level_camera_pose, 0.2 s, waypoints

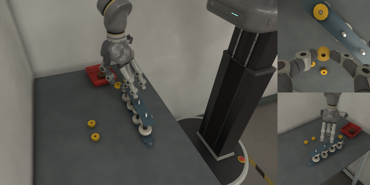R -68 479 642, 0 100 0, 86 0 -51, 22, tips 0 -24 175, 30 95 176, 0 21 178, -30 96 176. Base. Camera 629, 2 63 77, 100 -2 0
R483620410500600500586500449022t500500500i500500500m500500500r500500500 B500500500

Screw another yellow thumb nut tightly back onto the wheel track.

R491617411500600500599500490007t500510497m500483494
